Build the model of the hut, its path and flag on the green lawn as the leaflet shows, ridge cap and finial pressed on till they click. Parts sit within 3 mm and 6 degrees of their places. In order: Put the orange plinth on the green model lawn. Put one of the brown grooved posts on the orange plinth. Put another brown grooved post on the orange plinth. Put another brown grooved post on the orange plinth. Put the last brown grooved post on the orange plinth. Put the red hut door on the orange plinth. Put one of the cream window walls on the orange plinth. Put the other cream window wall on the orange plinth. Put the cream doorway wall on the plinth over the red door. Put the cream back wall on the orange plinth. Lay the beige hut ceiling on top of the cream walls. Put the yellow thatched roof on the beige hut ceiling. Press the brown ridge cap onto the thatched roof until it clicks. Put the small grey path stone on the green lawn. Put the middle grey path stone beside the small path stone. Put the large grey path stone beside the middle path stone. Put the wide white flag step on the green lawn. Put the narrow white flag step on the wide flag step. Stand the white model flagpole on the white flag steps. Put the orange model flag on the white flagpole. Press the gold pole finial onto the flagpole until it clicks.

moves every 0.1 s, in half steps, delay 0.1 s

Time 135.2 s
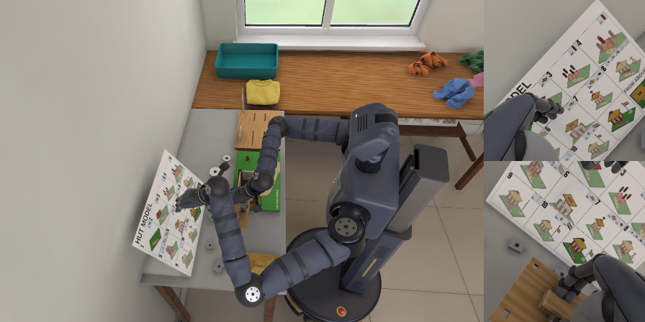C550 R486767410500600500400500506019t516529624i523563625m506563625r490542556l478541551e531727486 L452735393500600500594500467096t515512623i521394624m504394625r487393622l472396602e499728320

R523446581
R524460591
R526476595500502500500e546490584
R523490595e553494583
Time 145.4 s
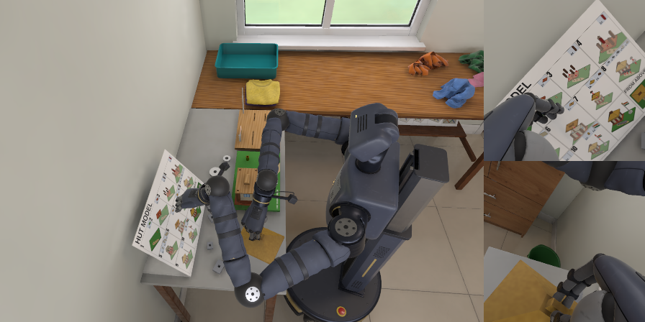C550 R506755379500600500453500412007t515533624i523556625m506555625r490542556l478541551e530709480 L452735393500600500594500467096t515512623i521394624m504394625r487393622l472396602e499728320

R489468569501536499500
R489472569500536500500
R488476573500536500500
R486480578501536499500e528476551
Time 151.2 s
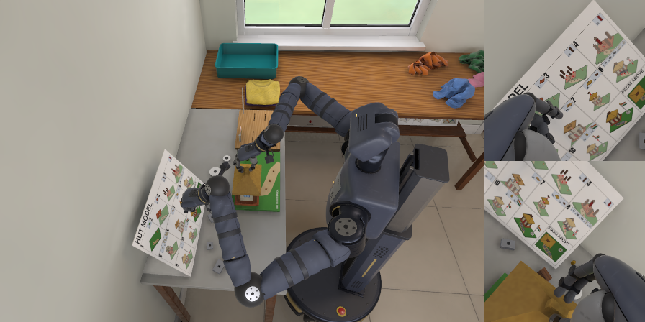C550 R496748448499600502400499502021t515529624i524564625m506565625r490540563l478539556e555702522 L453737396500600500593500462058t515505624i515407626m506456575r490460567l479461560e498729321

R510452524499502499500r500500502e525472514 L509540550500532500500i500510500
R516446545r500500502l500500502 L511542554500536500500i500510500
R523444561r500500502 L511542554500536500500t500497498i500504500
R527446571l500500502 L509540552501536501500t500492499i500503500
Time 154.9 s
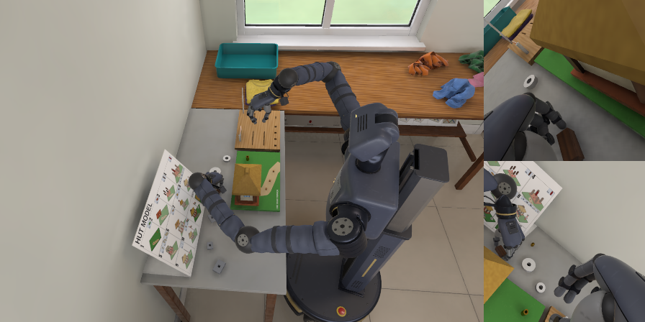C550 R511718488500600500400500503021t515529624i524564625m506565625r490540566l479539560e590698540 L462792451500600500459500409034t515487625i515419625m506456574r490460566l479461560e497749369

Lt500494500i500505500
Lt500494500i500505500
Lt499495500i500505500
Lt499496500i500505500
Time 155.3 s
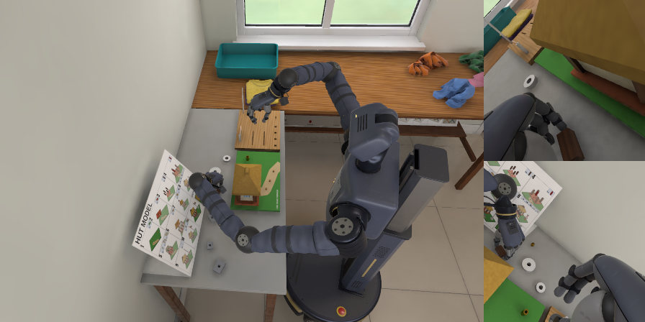C550 R511718488500600500400500503021t515529624i524564625m506565625r490540566l479539560e590698540 L462792451500600500459500409027t515482625i515423625m506456574r490460566l479461560e497749369

Lt500496500i500505500
Lt500499500i500502500
Lt501494499i501505499r500500499l500500499
Lt501487497i501512498m500500497r500500497l500500497
Lt502482495i502517496l501500497
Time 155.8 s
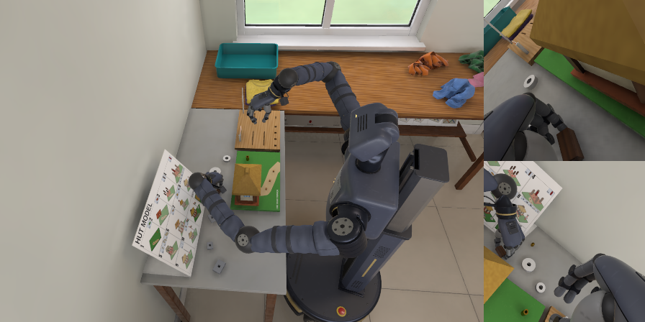C550 R511718488500600500400500503021t515529624i524564625m506565625r490540566l479539560e590698540 L462792451500600500459500409022t515479625i515427625m506457574r490460566l479461560e497749369

Lm500500497r500500497
Lt501483496i502518496m500500497r500500497l501499498
Lm500500497l501500498
Lm500500497r500500497l500500498
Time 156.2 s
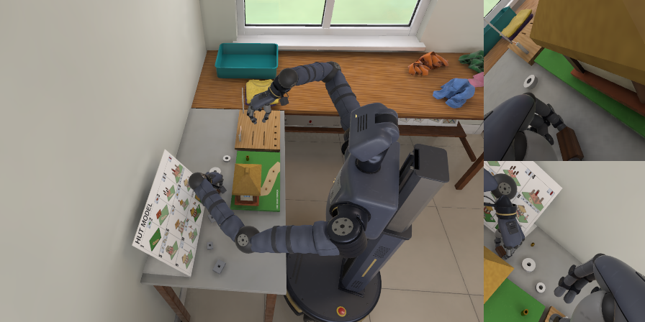C550 R511718488500600500400500503021t515529624i524564625m506565625r490540566l479539560e590698540 L462792451500600500459500409020t515477624i515427625m506456570r490460562l479460556e497749369

Lm500500497r500500497l500500498
hold
L503488500m500500497r500499497l500499498
L503472500
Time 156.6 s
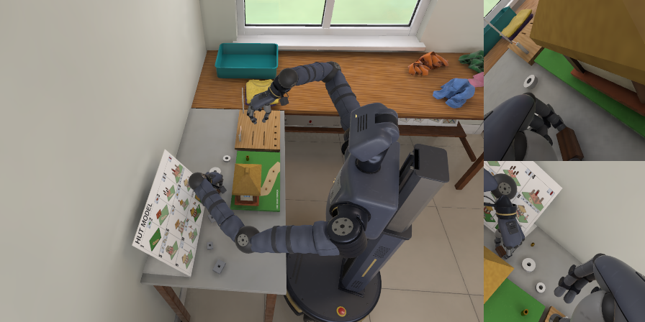C550 R511718488500600500400500503021t515529624i524564625m506565625r490540566l479539560e590698540 L462792451500600500459500409020t515477624i515428625m506456566r490460559l479460554e497749369

L507452501500496500500e490478487
L516432502500494500500m500499498r500499499l500499498
L524418502500492500500
L533412502500490500500
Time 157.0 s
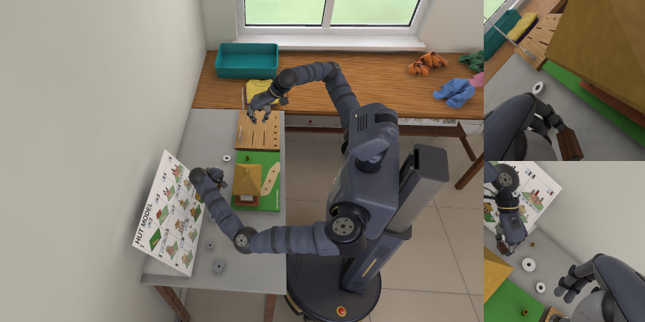C550 R511718488500600500400500503021t515529624i524564625m506565625r490540566l479539560e590698540 L464782451500600500461500408020t515477624i515428625m506456564r490459557l478459552e495745366

L540412500500490500500r499499499
L545414498500490500500
L552420496500490497500
L558424494500488497500
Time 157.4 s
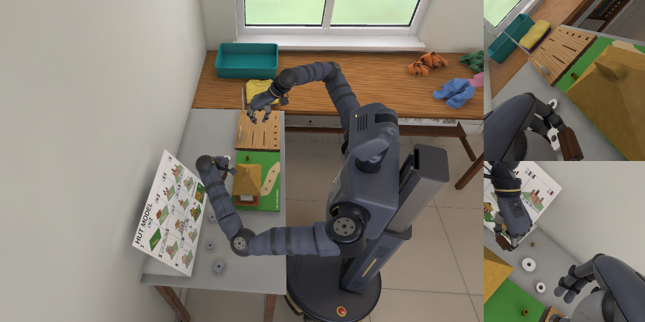C550 R511718488500600500400500503021t515529624i524564625m506565625r490540566l479539560e590698540 L474760451499600500470500405021t515477624i515428625m506455563r490458556l478458551e493739361

L564428494499486499500e493474482
L571436492500484500500e493472482
L572452491500480500500
L568472490500478497500
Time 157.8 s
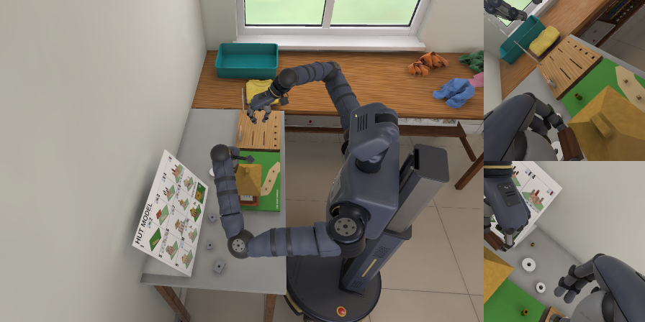C550 R511718488500600500400500503021t515529624i524564625m506565625r490540566l479539560e590698540 L486746450499600500479500402021t515477624i515428625m506455563r490458556l478458551e492735358

L545496492500482497500
L521514499499490499500
L507514501499496499500
L501506501
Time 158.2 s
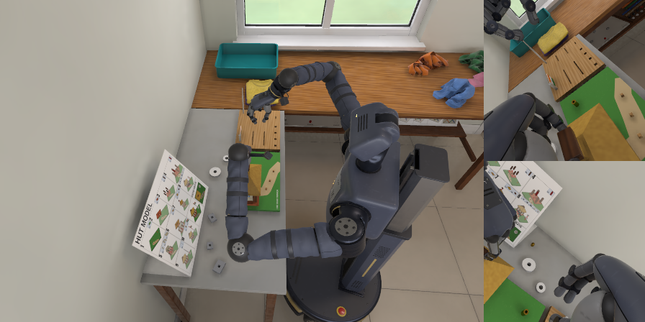C550 R511718488500600500400500503021t515529624i524564625m506565625r490540566l479539560e590698540 L497744448500600500492500400021t515477624i515428625m506455563r490458556l478458551e492735355

hold
hold
L499500499500500494500
L496500499502500487500
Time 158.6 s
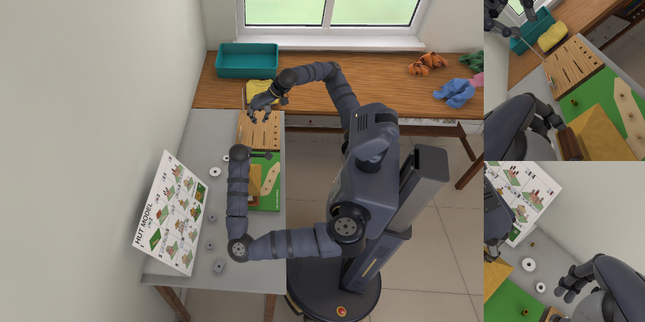C550 R511718488500600500400500503021t515529624i524564625m506565625r490540566l479539560e590698540 L497745448501600500493500400021t515477624i515428625m506455563r490458556l478458551e492735355

L496502499502500484500
L496502499500500486500
L496500499500500486500
L497500500500500486500
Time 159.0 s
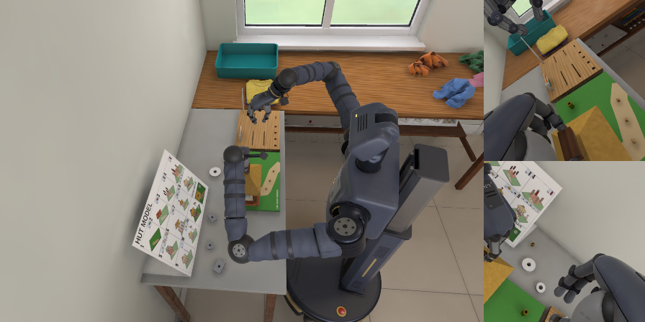C550 R511718488500600500400500503021t515529624i524564625m506565625r490540566l479539560e590698540 L496746448512599500493501400021t515477624i515428625m506455563r490458556l478458551e492737355

L497502500500500486500
L497502500502500487500
L497504500
L500506500500500497500
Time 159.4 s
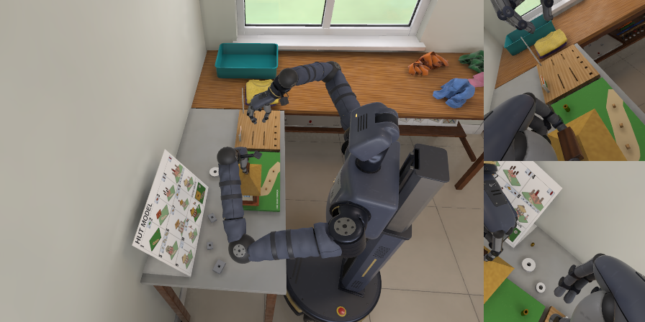C550 R511718488500600500400500503021t515529624i524564625m506565625r490540566l479539560e590698540 L496746448522598501493503400021t515477624i515428625m506455563r490458556l478458551e493739356

L500506500t500483496r500499500
L500508500
L500512500
L500514500
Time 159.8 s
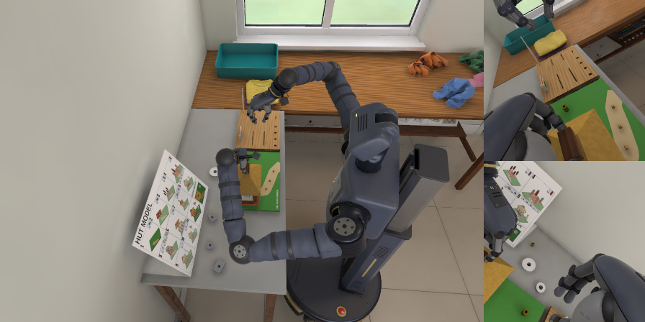C550 R511718488500600500400500503021t515529624i524564625m506565625r490540566l479539560e590698540 L496747448523597501493503400020t514477624i515428625m506455563r490457556l478458551e493740356

L500514500
L500514500
hold
hold
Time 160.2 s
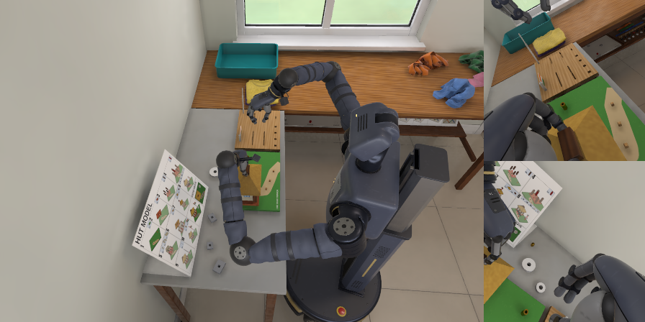C550 R511718488500600500400500503021t515529624i524564625m506565625r490540566l479539560e590698540 L496750448522597501493503400020t514477624i515428625m506455563r490457556l478458551e493741355

hold
L500508500t501479495i503523494
L500512500t501478494
L499516499i504524493
L499518499t502478494
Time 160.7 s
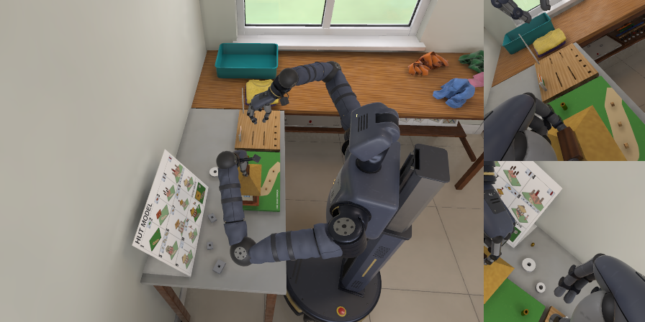C550 R511717488500600501400500503021t515529624i524564625m506565625r490540566l479539560e590698540 L496751448522597502493503400020t514477624i515428625m506455563r490457556l478458551e493742355

L500518500
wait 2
L501514499
L501508499
L500502500
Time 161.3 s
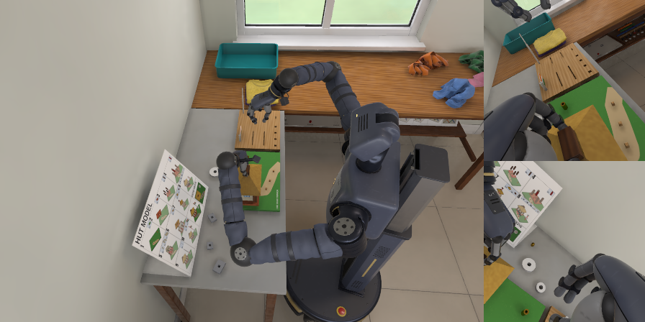C550 R511718488500600500400500503021t515529624i524564625m506565625r490540566l479539560e590698540 L496751448522597502493503400020t515477624i516428625m506455563r490457556l478458551e493742355

L500496500
L501494499
L501494499
L500494500
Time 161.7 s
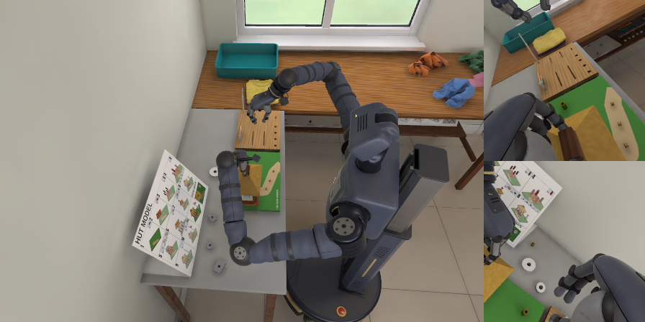C550 R511718488500600500400500503021t515529624i524564625m506565625r490540566l479539560e590698540 L496750448522597501493502400020t514477624i517428625m506455563r490457556l478458551e493741355

hold
hold
L500500500500496500500
L500502500500492500500t503477494i501523493
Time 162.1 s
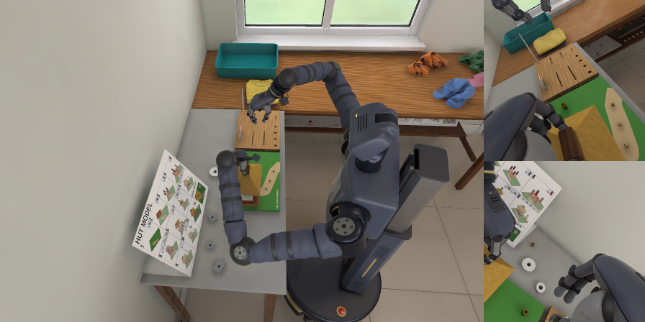C550 R511718488500600500400500503021t515529624i524564625m506565625r490540566l479539560e590698540 L496750448522597501494503400020t514477624i517428625m506455563r490457556l478458551e493741355

hold
L500502500
L500502500
L500502500
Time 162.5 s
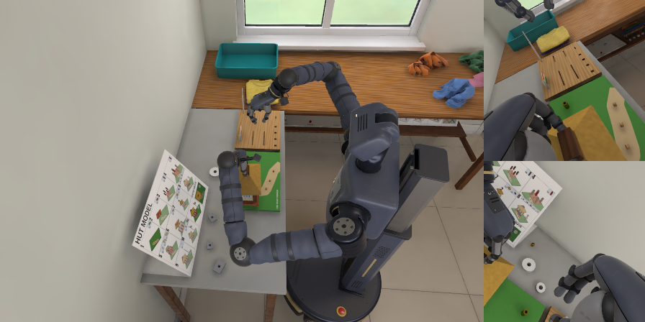C550 R511718488500600500400500503021t515529624i524564625m506565625r490540566l479539560e590698540 L496750448522597502497503400020t514477624i514429625m506455563r490457556l478458551e493741354

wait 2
Lt502488498i502511498
Lt500501500i500501500
Lt500501500i500499500
Lt500502500i500497500
Lt500503500i500497500
Lt500507500i500494500m500501503r500501502l500501501
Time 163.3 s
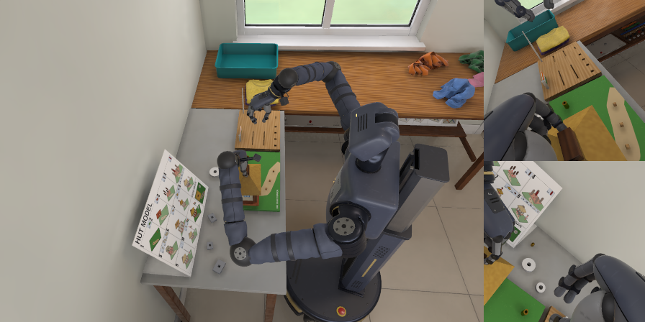C550 R511718488500600500400500503021t515529624i524564625m506565625r490540566l479539560e590698540 L496750448522597502497503400024t514480624i514426625m506455563r490457556l478458551e493741354

Lt500505500i500496500m500500506r500503503l501502505
Lm500500506r500502506l500501504
Li501500500m500500506l501502504
Lm500501505r500500503l501501504
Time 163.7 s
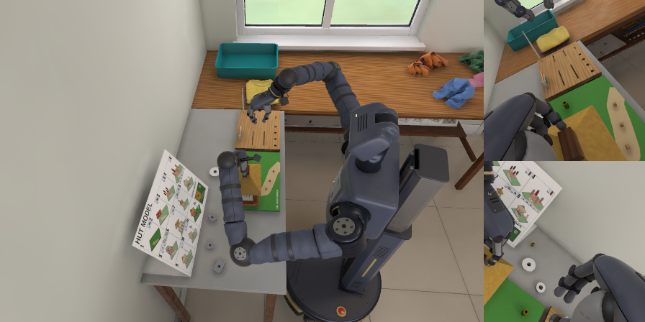C550 R511718488500600500400500503021t515529624i524564625m506565625r490540566l479539560e590698540 L496750448522597502497503400032t514485624i514421625m506456568r490460560l478460554e493741354

L500490500m500501504r500500502l501501504
L500474500r500500502
L496466490500498506500m500500501r500500502
L489470474500496514500r500500502l500500501
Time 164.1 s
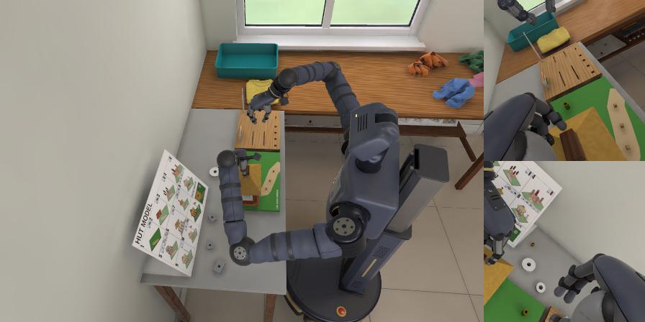C550 R511718488500600500400500503021t515529624i524564625m506565625r490540566l479539560e590698540 L496748448522597502497503400031t514485624i515422625m506457573r490460564l479461559e493740355

L475486452500496523500r500500502
L463508430500494528500
L454526419498494530500t501498500i500502500
L454538419500494528500t501490499i501509499m500500499r500500499l500499499
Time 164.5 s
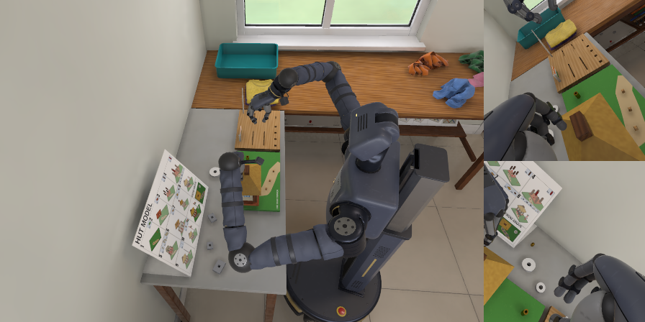C550 R511718488500600500400500503021t515529624i524564625m506565625r490540566l479539560e590698540 L488746436503600502501502400031t514485624i515422625m506457574r490460566l479461560e494738341

L456546420498494527500t501497500i500502500m500500501r501500500l501500500
L457550422497494525500t501489499i501510499m500500499r500500498l501500499
L458552423498496524500t499502501i499498501m500500501r500500501l500500501e539510414
L458554423498496524500
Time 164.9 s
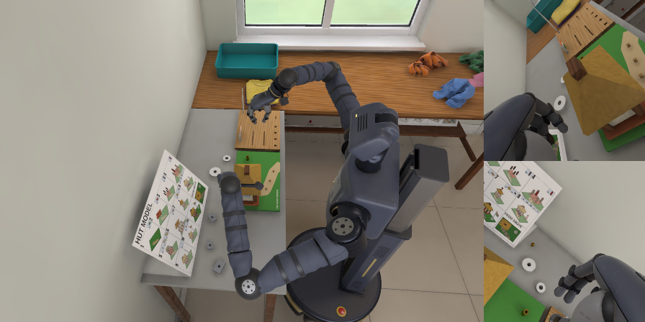C550 R511718488500600500400500503021t515529624i524564625m506565625r490540566l479539560e590698540 L479755420485599501504502400022t515479624i516427625m506457574r490460565l479461559e499741326

L458556423497494525500t499505500r500500501
L460558425498494527500
L461560426497494528500
L463560427495494527500
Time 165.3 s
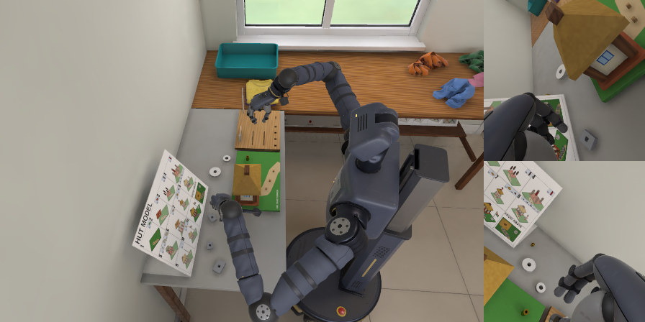C550 R511718488500600500400500503021t515529624i524564625m506565625r490540566l479539560e590698540 L469767403467594499508502400025t515481624i515425626m506457574r490460566l478461560e510743308

L465562430495494527500
L467564437497494528500
L475558452497496523500
L485546473497498514500
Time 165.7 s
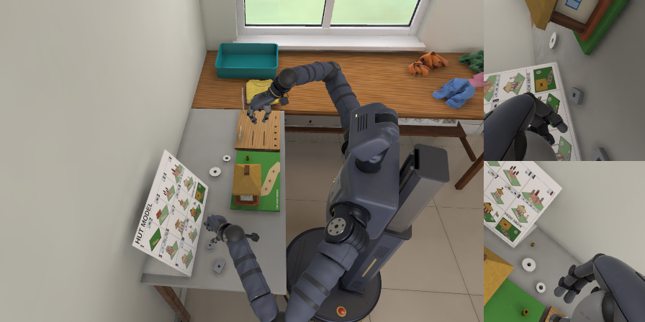C550 R511718488500600500400500503021t515529624i524564625m506565625r490540566l479539560e590698540 L460780388448585494512501401025t515481624i515425626m506457574r490460566l478461560e522743296

L493530490497498508500
L499514499
hold
hold
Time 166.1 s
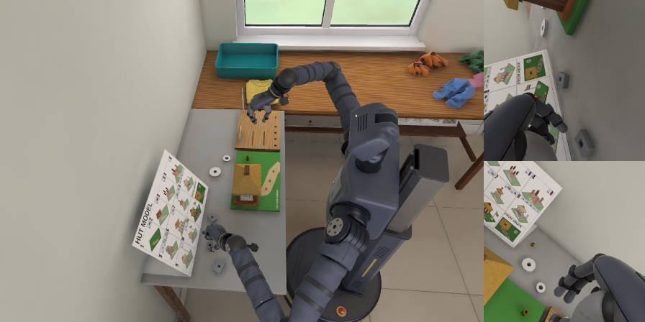C550 R511718488500600500400500503021t515529624i524564625m506565625r490540566l479539560e590698540 L458787384442581492514500401025t515481624i515425626m506457574r490460566l478461560e525744294

L503506500501498499500
L503514500501496499500
L501520501
L500520500
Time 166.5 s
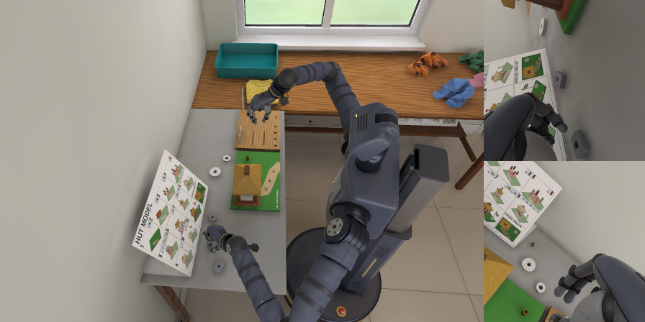C550 R511718488500600500400500503021t515529624i524564625m506565625r490540566l479539560e590698540 L458789384442581491515500401025t515481624i515425626m506457574r490460566l478461560e525745294

L500516500
L500510500
L500506500
hold
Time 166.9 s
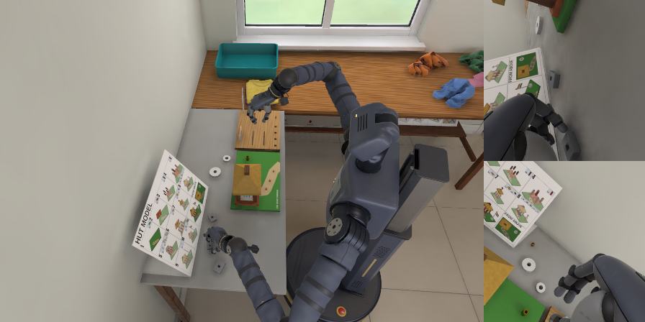C550 R511718488500600500400500503021t515529624i524564625m506565625r490540566l479539560e590698540 L458793384442581491515500401025t515482624i515425626m506457574r490460566l478461560e525746294

hold
Lt500495500i500506499
Li500506500
Lt501495500
Lt501496500i500505500
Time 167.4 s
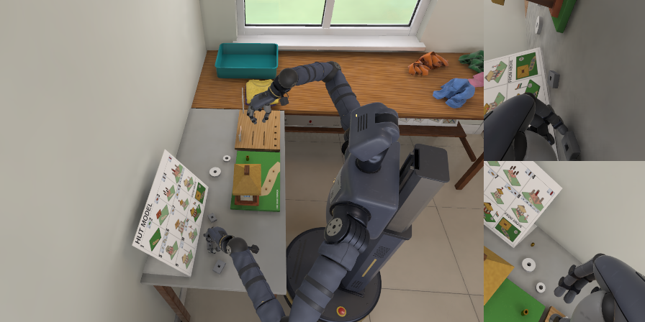C550 R511718488500600500400500503021t515529624i524564625m506565625r490540566l479539560e590698540 L458793384442581491515500401020t514478624i515429625m506457574r490460566l478461560e525746294

Lt501496500i501506500
Li501507500
Lt501496500i501506500
Li501505498l501500499
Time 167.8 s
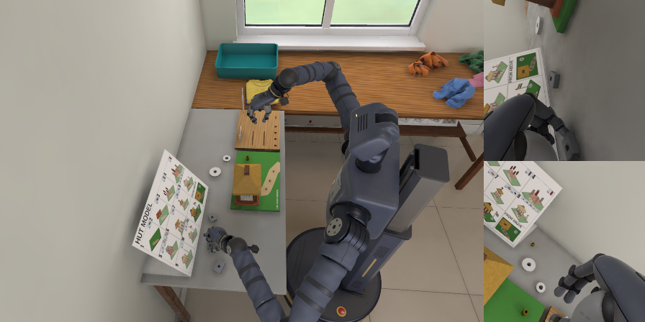C550 R511718488500600500400500503021t515529624i524564625m506565625r490540566l479539560e590698540 L458792384442581492515501401015t515475624i515433626m506457574r490460566l478461560e525746294

Lt501493498i501509497m500500498r500500498l501500498
Lt501489497i502512496m500500497r500500497l501500497
Li501511497m500500497r500500497
Lm500500497r500500497l501500497
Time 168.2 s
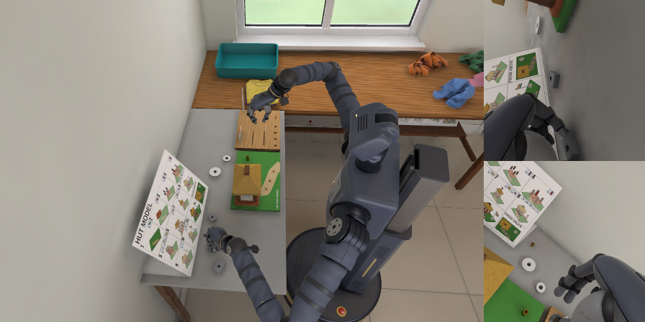C550 R511718488500600500400500503021t515529624i524564625m506565625r490540566l479539560e590698540 L458793384442581491515500401014t515475624i515434625m506457572r490460564l479461558e525746294

Lt501489498i501512497m500500497r500500497
Lt501493499i501508498m500500497r500500497l500500498
Lt501496499i501505499m500500497r500500497l500500498
L501492501t501494499i501507499m500500497r500499498
L504480507t501492498i501508498m500500497r500499498l500499498
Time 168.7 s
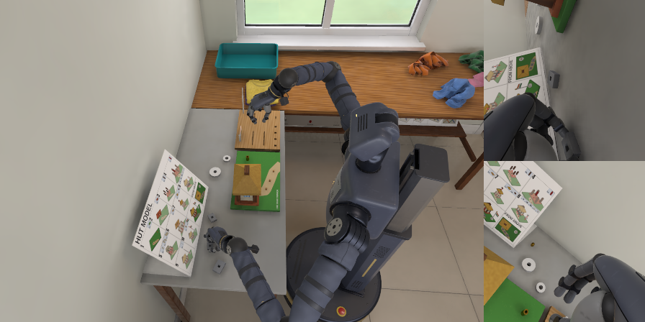C550 R511718488500600500400500503021t515529624i524564625m506565625r490540566l479539560e590698540 L458793384442581491515500401015t514475624i515434625m507457567r490460560l479461554e525746294

L511460520501502501500t501494499i501505499m500499498
L521442536500504500500m500499500r499498499
L528430548500506500500r499499500l500499501
L530422554500508500500m500500501r500499501l500500501
